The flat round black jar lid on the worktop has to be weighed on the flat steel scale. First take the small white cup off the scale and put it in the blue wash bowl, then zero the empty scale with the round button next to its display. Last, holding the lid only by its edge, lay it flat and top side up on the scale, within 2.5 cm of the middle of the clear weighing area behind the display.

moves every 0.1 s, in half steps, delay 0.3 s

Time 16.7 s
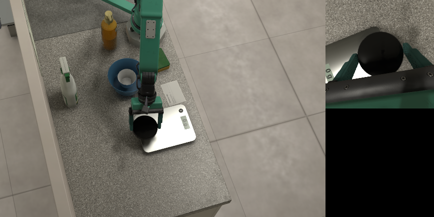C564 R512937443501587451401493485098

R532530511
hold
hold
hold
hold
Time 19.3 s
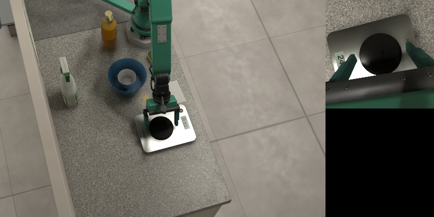C564 R526944448506587452404493474110

R499444514
R500466508
R498482504
hold
hold
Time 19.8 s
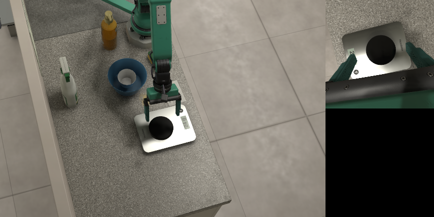C564 R526927451506587452404493474110

hold
hold
hold
hold
hold
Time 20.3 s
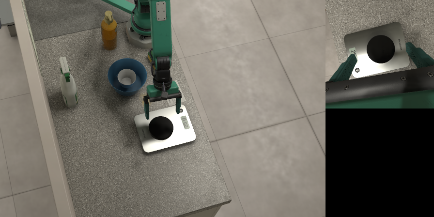C564 R526925451506587452404493474110

hold
hold
hold
hold
hold
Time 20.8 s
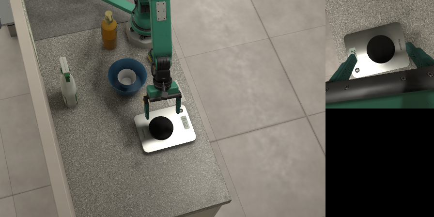C564 R526925451506587452404493474110

done
